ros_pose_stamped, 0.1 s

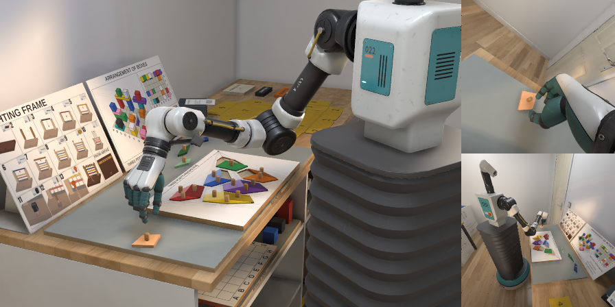R 459 -308 936, 0 1 -100, 84 54 0, 17, tips 15 24 124, 15 69 125, 6 44 74, -10 40 66, -21 39 60. Base. Camera 997 894 1567, -50 -79 -34, -85 53 0
pose: {position: {x: 0.4590, y: -0.3083, z: 0.9362}, orientation: {x: -0.479, y: -0.878, z: -0.003, w: 0.003}}
gripper: {position: 0.0171}
thumb: {thumb_x: 0.0151, thumb_y: 0.0244, thumb_z: 0.1241}
index: {index_x: 0.0151, index_y: 0.0692, index_z: 0.1254}
middle: {middle_x: 0.0065, middle_y: 0.0437, middle_z: 0.0742}
ring: {ring_x: -0.0096, ring_y: 0.0403, ring_z: 0.0659}
little: {little_x: -0.0215, little_y: 0.0392, little_z: 0.0595}
base: {forward: 0.0000, left: 0.0000, turn_left: 0.000}

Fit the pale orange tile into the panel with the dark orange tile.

pose: {position: {x: 0.4740, y: -0.2933, z: 0.9271}, orientation: {x: -0.535, y: -0.845, z: 0.001, w: 0.001}}
gripper: {position: 0.0173}
thumb: {thumb_x: 0.0153, thumb_y: 0.0242, thumb_z: 0.1242}
index: {index_x: 0.0149, index_y: 0.0688, index_z: 0.1253}
middle: {middle_x: 0.0064, middle_y: 0.0439, middle_z: 0.0745}
ring: {ring_x: -0.0096, ring_y: 0.0404, ring_z: 0.0655}
little: {little_x: -0.0213, little_y: 0.0392, little_z: 0.0593}
base: {forward: 0.0001, left: 0.0000, turn_left: 0.000}
